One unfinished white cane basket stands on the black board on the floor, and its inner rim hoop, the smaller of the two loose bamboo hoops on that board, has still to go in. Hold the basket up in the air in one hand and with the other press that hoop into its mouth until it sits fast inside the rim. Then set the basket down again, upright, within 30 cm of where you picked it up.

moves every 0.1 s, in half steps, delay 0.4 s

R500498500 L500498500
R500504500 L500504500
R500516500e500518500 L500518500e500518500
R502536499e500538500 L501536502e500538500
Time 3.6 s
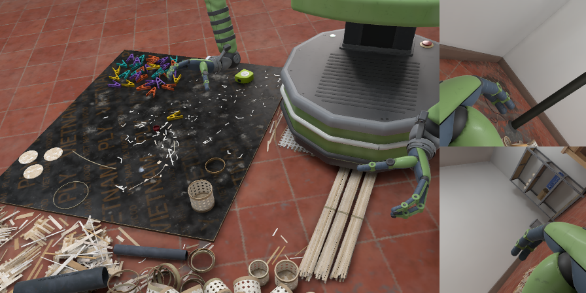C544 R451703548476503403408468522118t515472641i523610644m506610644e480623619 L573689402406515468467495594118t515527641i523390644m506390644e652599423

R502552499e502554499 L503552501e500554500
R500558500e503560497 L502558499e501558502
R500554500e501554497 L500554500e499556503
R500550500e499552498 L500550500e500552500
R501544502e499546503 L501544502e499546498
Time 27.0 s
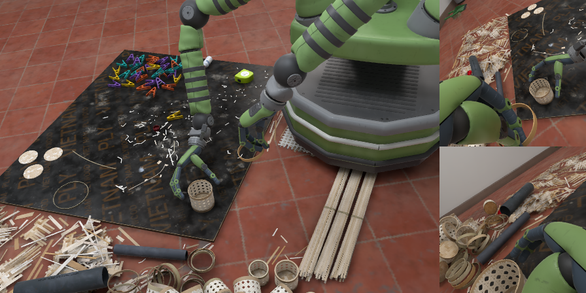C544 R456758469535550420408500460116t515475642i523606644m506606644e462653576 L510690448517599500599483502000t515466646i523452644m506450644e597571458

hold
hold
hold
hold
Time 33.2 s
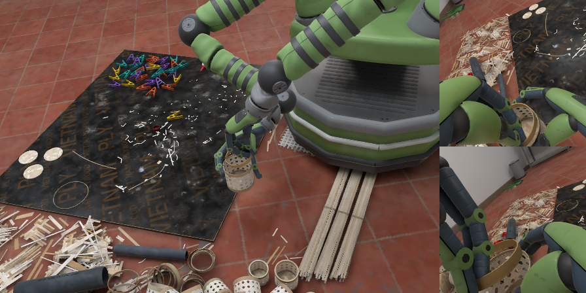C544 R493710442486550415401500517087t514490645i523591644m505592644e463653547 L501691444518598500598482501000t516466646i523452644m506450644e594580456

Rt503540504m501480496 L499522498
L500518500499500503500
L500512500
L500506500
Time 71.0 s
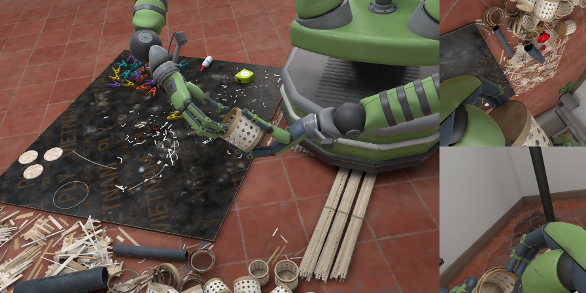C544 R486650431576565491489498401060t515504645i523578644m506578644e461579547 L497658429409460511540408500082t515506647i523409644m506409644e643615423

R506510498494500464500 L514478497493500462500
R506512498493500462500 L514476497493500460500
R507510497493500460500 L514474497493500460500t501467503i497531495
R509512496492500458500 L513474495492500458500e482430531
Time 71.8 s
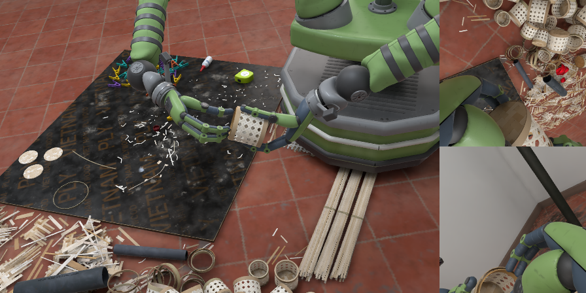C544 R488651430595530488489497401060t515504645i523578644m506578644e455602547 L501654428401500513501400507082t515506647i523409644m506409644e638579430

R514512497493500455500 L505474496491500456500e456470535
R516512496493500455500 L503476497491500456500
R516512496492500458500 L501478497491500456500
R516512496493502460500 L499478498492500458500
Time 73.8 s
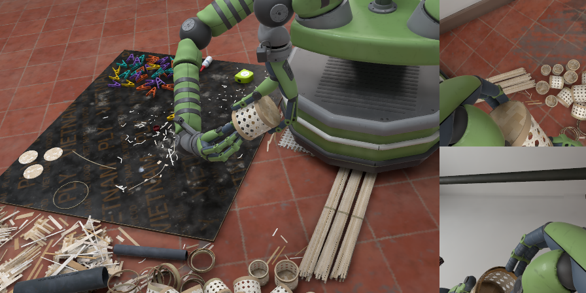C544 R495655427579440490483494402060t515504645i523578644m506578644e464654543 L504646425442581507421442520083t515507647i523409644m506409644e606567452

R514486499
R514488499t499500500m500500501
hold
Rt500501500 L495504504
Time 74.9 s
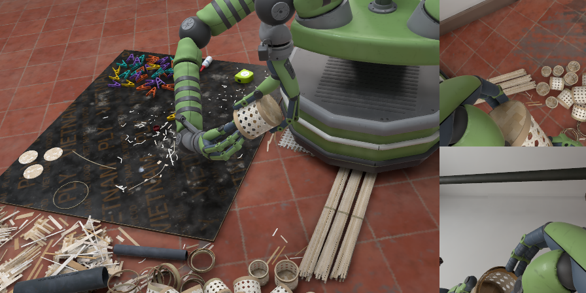C544 R496654426579440489482495402060t515504645i523578644m506578643e464654544 L505645425442581507421442520081t514506647i523409644m506409644e607566452

R521484498i500499501
R521484498
Rt500496500i500500501
hold
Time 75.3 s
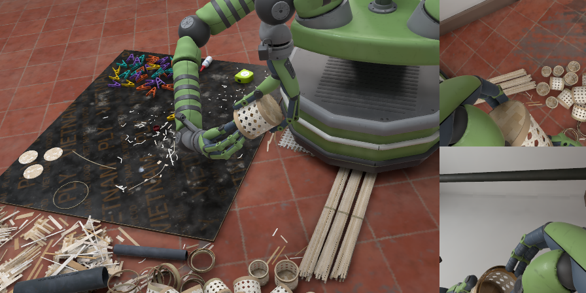C544 R497653426580441488482495402057t515505646i523578643m506577644e463653544 L505645425442581507421442520082t515506647i523409644m506409644e607566453

Rt501495499m499502500
Rm499503500
Rt501495499i500502501
Rt501494499
R513488501t502494499m500503501
Ri500503501
R512490502t502493499
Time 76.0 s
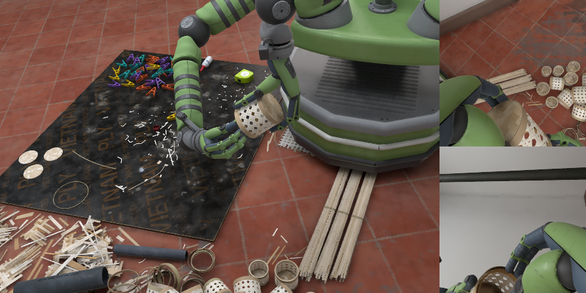C544 R497653426580441488482495402055t514506646i523576644m506577644e463653544 L505644425442581507421442520082t514506647i522410644m506408644e607566452

R509492501i501504501
R507494501t502492498i501504500
R507494501m500504501
R505494502t501491498i500505500
R505494502
Rt501490498
hold
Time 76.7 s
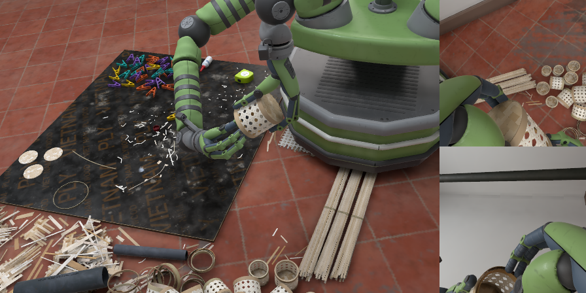C544 R497653426580441488482495402056t515506646i523576644m506577644e464653544 L505645425442581507421442520082t515506647i522410644m506409644e607566452

Rt501489497i501505501
Ri501506501m500505501
Rt501488497
R506494500
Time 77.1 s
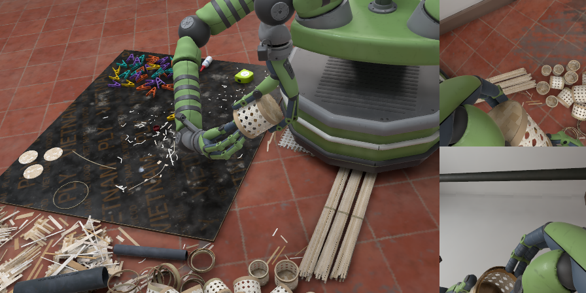C544 R497653426580441489482495402056t515506646i523576643m506577643e464653544 L505645425442581507421442520082t515506647i522410644m506409644e607566453

Rt501487496
R504494499i500507501
R504494500t501487496
R503496501t501487496
hold
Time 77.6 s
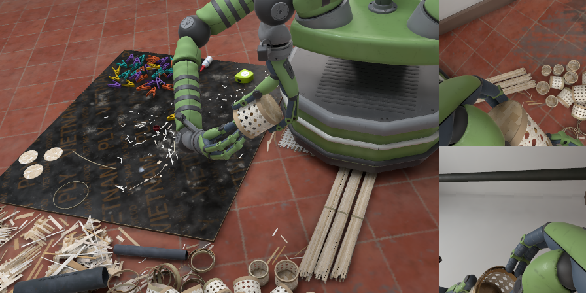C544 R497653426580441489482495402056t515506646i523576643m506577643e464653544 L505645425442581507421442520082t515506647i522410644m506409644e607566453

Ri501507502
R504496500t499503501i500496500m500499500
Rt499510502i500491499m500497499 Li499530496m500519498
R503496501501500502500t499511502i499491498m500496499
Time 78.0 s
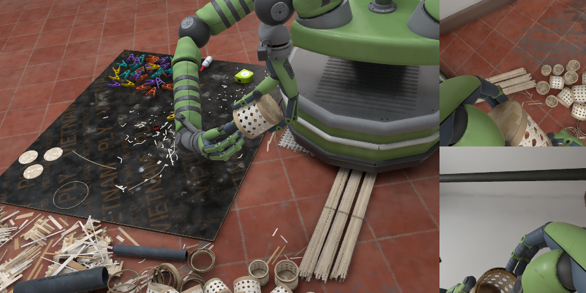C544 R496654426580441489482495402061t516503645i523577643m506581644e464653544 L505645425442581507421442520082t515506647i522410644m506409644e607566453

Rt500507501
Rt500497499i500498500
Rm500498500
R501500504500502500500i500498500
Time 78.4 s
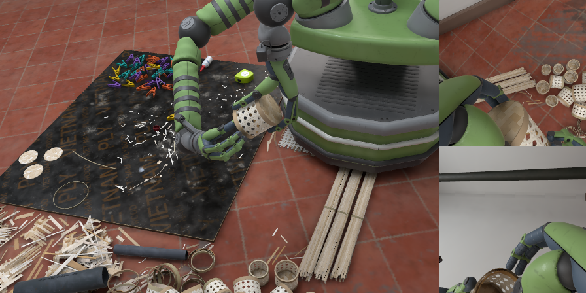C544 R496654426580441489483494402063t515503646i523581644m506581644e464653543 L504645426442581508421442520082t514506647i523410644m506409645e606567452

R500500504502504499500
R500502504504504499500t500499500m500497500 Lt505469503i497530495
R498502505504504499500i499496499
hold
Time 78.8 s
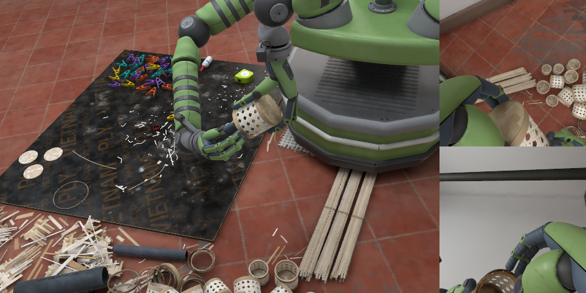C544 R496653426581442489483495402059t515506646i524580644m506579644e464652543 L504646426442581508421442520081t513506647i524410644m505409645e606567453

R500500504501502497500
Rm500497499
R501498504500502500500t500499500
Rm500496499 Lt504467505m500517497
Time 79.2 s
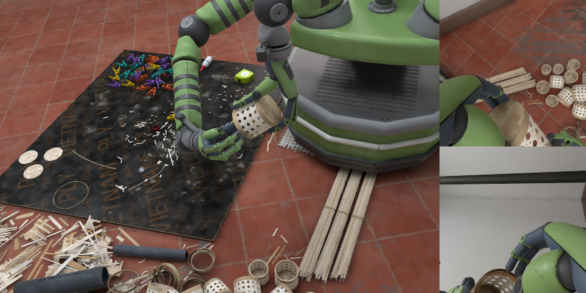C544 R496654426580441486480497402059t515505646i523578644m506579644e463653545 L504646426442581507421442520084t515508646i524410644m505409645e606567453

Ri500499500
R501498502
Rm501496499 Lt503469503m501518497
R498500501t500499499
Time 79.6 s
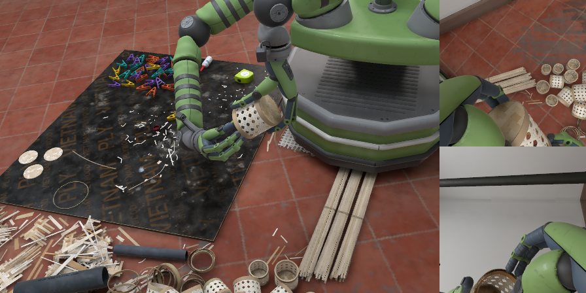C544 R496654426579440485479498402059t515504646i523577643m506579644e463653546 L504646426442581508421442520085t515509646i523410644m505409645e606567452

R496502501
R494502502502502499500t500499499i500500501m500496498
R494502502i500501500m499501499
R496502501502502499500t499497499m499503501
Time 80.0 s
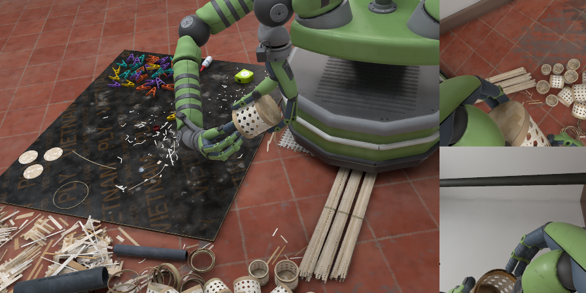C544 R496654426579441484479497402059t515504646i523577643m506578644e463653546 L504646426442581508421442520082t515507647i523411644m505410645e606567452

Rt500498500
Ri500501500
hold
hold
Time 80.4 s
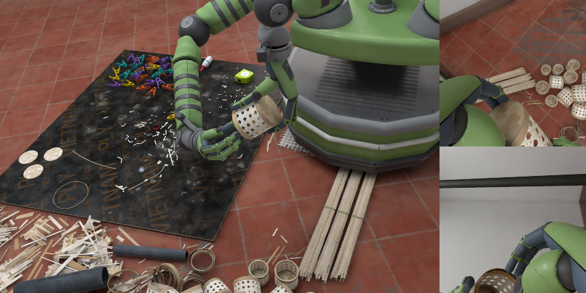C544 R495655427579441484478498402056t515505646i523577644m506575642e463653547 L504646425442581507421442520083t516508647i523410644m505410645e606567452

R501498504502504499500t500497499i500503500m500503500 Lt501468504m501517497
R501498504504506499500t500492498i500509500m500509500
R500498506506508498500t500487497i500514500m500514500
R500500506507510497500t500485500i500516500m500516500 Lt500469503
R499500507507510497500t500484500i500516500m500517500
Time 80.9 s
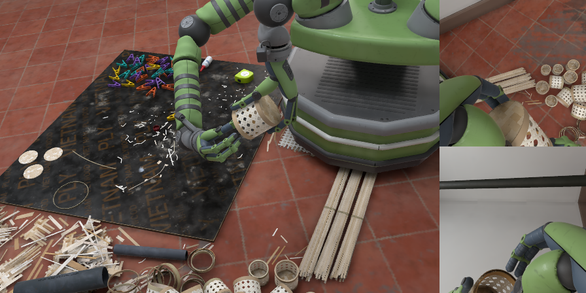C544 R494655427579440483478499402060t515503646i523578644m506578644e463654547 L504646425442581507421442520083t516508647i523410644m505410645e606567453

R500500506507510497500t500487499i500511500
R499500509508510499500t500490497
R501500508508512499500t500496498
R499500509507512497500
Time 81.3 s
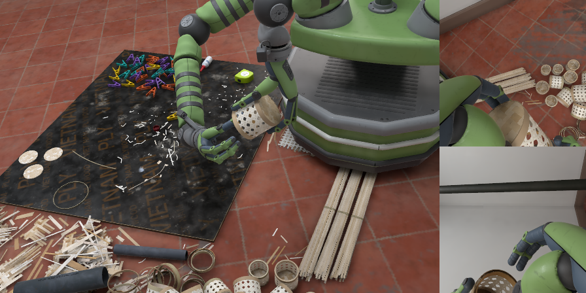C544 R494656427577440478473502404086t515491644i523592644m506592644e463654551 L504646425442581507421442520082t516507647i524411644m506410645e606567453

R501500508507510497500
R500500506507510497500
R502498506506508498500
R508494503506506498500
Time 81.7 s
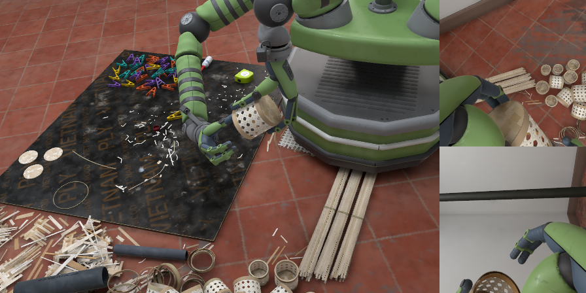C544 R494656428574440470467507406110t515479643i523603644m506603644e463655557 L504646425442581507421442520083t515508647i524411644m506410645e606567453

R515486500504506499500
R527478498
R535472495
R539468495
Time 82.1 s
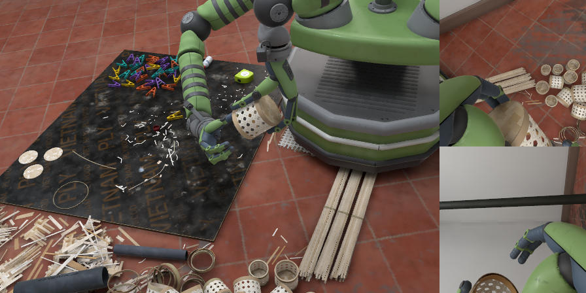C544 R493656429571440462462512408110t515479643i523603644m506603644e463657562 L504646425442581507421442520083t515508647i524411644m506410645e606567452

R538468493
R535472495
R531476496
R523482497
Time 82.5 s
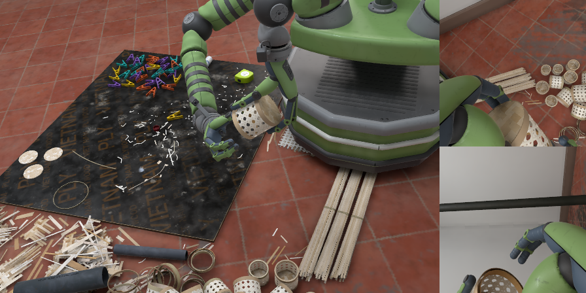C544 R497654428570441460459514410110t515479643i523603644m506603644e464659564 L504646425442581507421442520083t515508647i524411644m506410645e606567452

R514486499
R510492498
R506494500
hold
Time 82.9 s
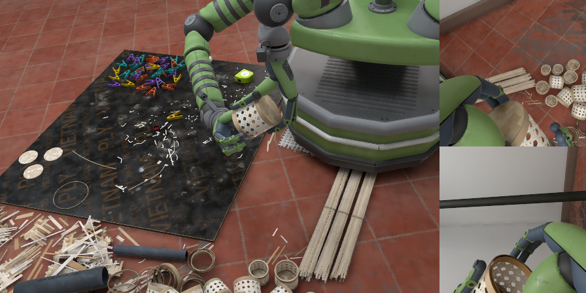C544 R503649427569440460459514410110t515479643i523603644m506603644e465661564 L504646425442581507421442520083t515508647i524411644m506410645e606567452

hold
hold
Rt500506500i500495500m500495500
hold
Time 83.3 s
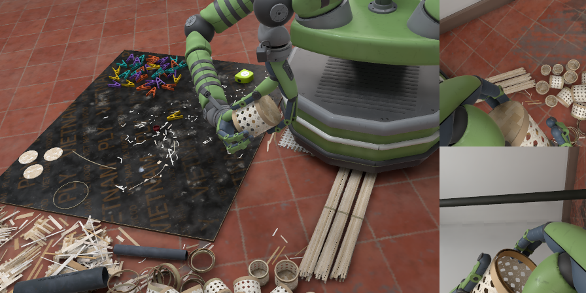C544 R505647427569440460459514410110t515479643i523603644m506603644e466662564 L504646425442581507421442520083t515508647i524411644m506410645e606567452

Rt500505501i500495500m500495500
Rt500503502i500495500m500495500
Rt500505500i500495500m500495500
Rt500502501i500495500m500495500
Rt500501500i500495500m500495500
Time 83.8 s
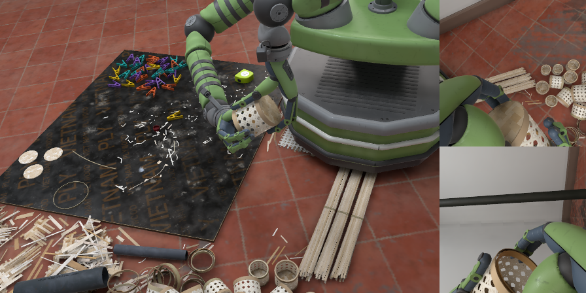C544 R505647427569440460459514410100t515484643i523599644m506599644e466662564 L504646425442581507421442520083t515508647i524411644m506410645e606567452

Rt500502499i500499500m500495500
Rt500505498i500501500m500495500
Rt500504500i500499500m500500499
Rt500511506i500492500m500496499
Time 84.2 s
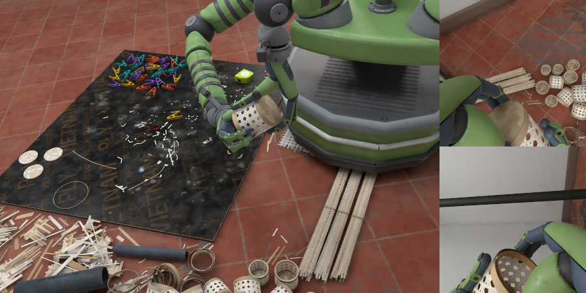C544 R505647427569440460459514410091t515487645i523593644m506593644e466662564 L504646425442581507421442520083t515508647i524411644m506409645e606567452

R500498500t500518507i499485500m500492499
Rt500523506i499482499m500489499
Rt500518503
Ri499484499
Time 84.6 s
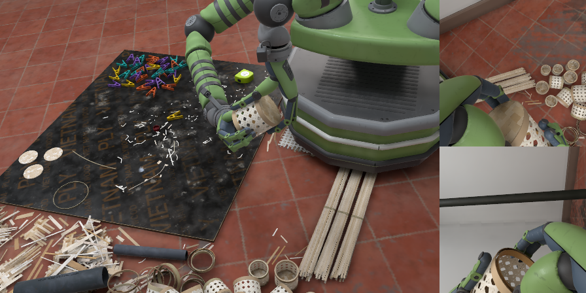C544 R505647427569440460459514410094t515485643i523595644m506593644e466662564 L504646425442581507421442520083t515508647i524411644m506410645e606567452

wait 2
Lt501484503i498515499m500509499
Lt501500500i500500501m500501500
Lt500500499i500499500m500499500
Lt500500498i500499500m500499500
Lt500499499i500499500m500499500
Lt500499500i500499500m500498500
Lt500507500i499491500m500490499
Lt501512498i499487499m501487498
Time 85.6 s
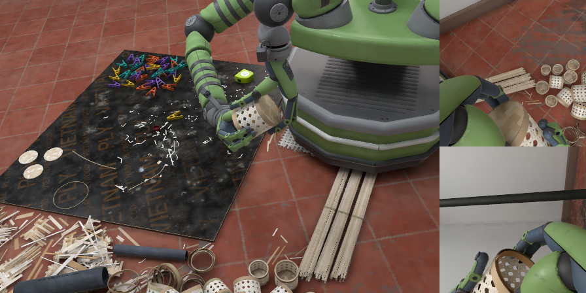C544 R505647427569440460459514410085t515491646i523591644m506591644e466662564 L504645425442581507421442520090t515512645i524407645m506407646e606567453

Lt501513496i499490499m501492498
Rt502517503i498484499 Lt500505499i500498499m500498499
Lt500498501m500501500
Lm500501500
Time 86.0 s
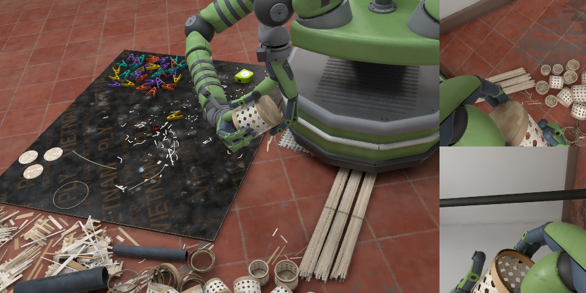C544 R505647427569440460459514410085t514491646i524591644m506591644e466662564 L504645425442581507421442520102t515517644i523400645m506399645e606567453

hold
hold
hold
hold
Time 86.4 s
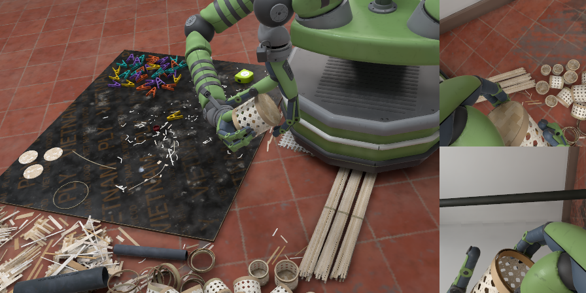C544 R505647427569440460459514410086t515490646i523592644m505591644e466662564 L504646425442581507421442520113t515523643i523395644m506395644e606567452

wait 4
R494504502 L506494500
R483512505 L516486498
R467526509501500504500 L530474494
R453540512503500507500 L545464493
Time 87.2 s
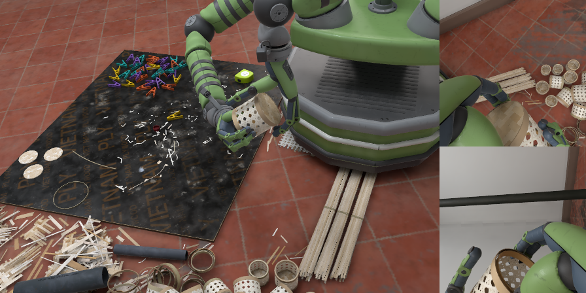C544 R505647427569440460459514410087t515490646i523592644m505591644e466662564 L504646425442581507421442520112t515522643i523395644m506395644e606567452

R447550519507502517500 L553458492
R454554525511504528500 L555458491
R462552528516504535500 L547462494
R469552530517504538500 L541468495
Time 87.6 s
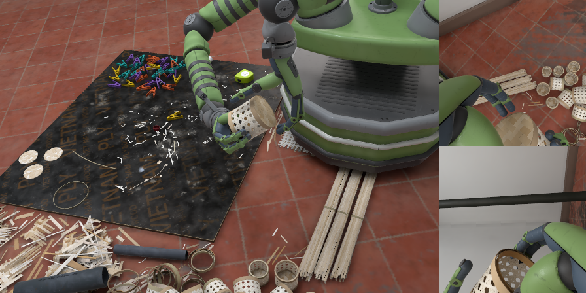C544 R501650428570441459459514410087t515490646i523592644m505591644e465660564 L507643425442581507421442520112t515522643i523395644m506395644e608565452

R471550529518504540500 L529476497
R471550529516504541500
R472548528516504541500
R472548528516506541500
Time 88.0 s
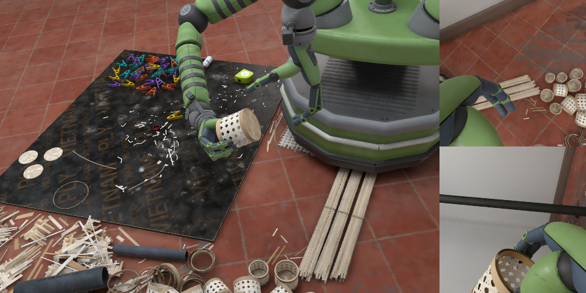C544 R494661431578456454455513412087t515490646i523592644m505591644e461653567 L516636423442581507421441520112t515522643i523395644m506395644e617558451

R473546530516506541500
R475548529516504541500
R476548527518504540500
R476548527518504540500
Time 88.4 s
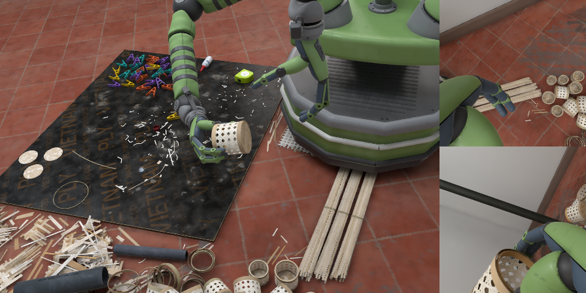C544 R489672436584482449450510414087t515490646i523592644m505591644e458644572 L519634423442581507421442520112t515522643i523395644m506395644e621556451

R474548527518506540500
R476550527516504541500 L502498499
R476548527516504541500
R478548526516504541500
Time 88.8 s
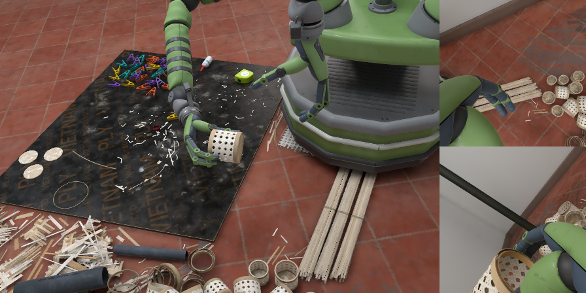C544 R484682441583508446445506417087t515490646i523592644m505591644e457636576 L519634423442581507421442520112t515522643i523395644m506395644e621556451

R478548526518506540500t500517504m501491499
R478550526518506540500
R478550526518504540500
R480550525516504541500
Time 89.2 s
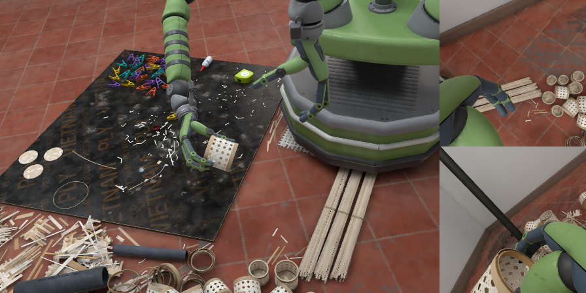C544 R479693446577534445442501419087t515490646i523592644m505591644e456631580 L519634423442581507421442520112t515522643i523395644m506395644e621556451

R480550525516504541500
R480550525516504539500
R480550525517504538500
R482552524518506540500
